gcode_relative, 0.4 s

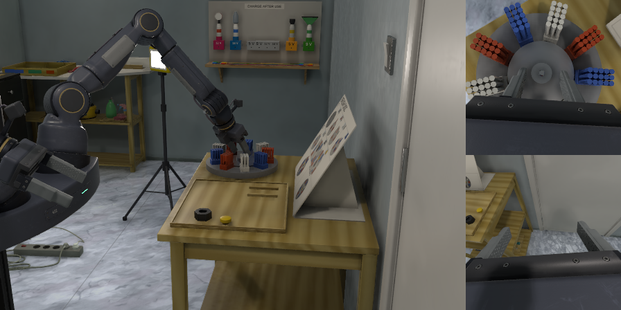R 375 -305 248, 82 27 -50, 31 -95 0, 110. L 480 577 62, 28 46 -84, 86 -51 0, 54. Base. Camera 879 -1098 591, -24 92 -30, 97 25 0

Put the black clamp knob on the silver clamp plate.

T1 G91 G1 X0.0 Y-0.3 Z-0.1
T2 G91 G1 X-3.2 Y-76.1 Z39.8 A-5.2 B2.6 C1.7 S60.0
